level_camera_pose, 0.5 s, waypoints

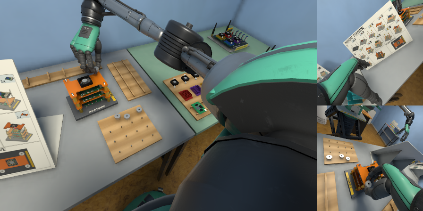R -196 362 449, 0 100 -2, -27 -2 -96, 19, tips 15 30 125, 24 64 125, 7 64 125, -10 40 66, -21 39 59. L -494 269 -116, 0 100 0, 29 0 -96, 96, tips 15 12 123, 21 -106 124, 4 -106 125, -13 -107 122, -28 -104 102. Base. Head -46 46. Camera 482, 7 78 62, 100 -10 0
R451590362500600498473498404019t500500500i500500500m500500500r500500500l500500500 L376567221500600500529500404096t500500500i500500500m500500500r500500500l500500500 B500500500 E500500

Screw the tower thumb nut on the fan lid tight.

R451591362499600498438498422000t501512497i499495499m499494498r500500497l500500497 L377567221
